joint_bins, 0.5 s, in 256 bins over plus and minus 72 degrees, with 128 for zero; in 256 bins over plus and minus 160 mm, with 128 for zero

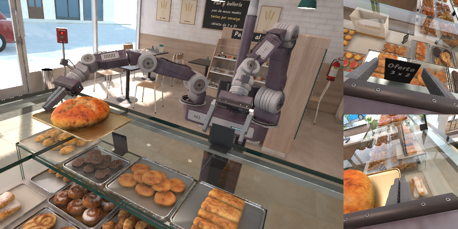R joints 44 63 39 56 45 -74, 662 -547 21, 85 1 -53, 1 -100 0, 3. L joints -19 2 125 -54 16 66, 497 97 59, 71 -1 -70, -1 -100 0, 110. Torso joints 926. Camera 1183 241 400, -82 -40 -40, -48 87 10

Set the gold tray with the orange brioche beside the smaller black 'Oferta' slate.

128 129 127 128 128 129 0 100 121 115 136 159 134 162 128
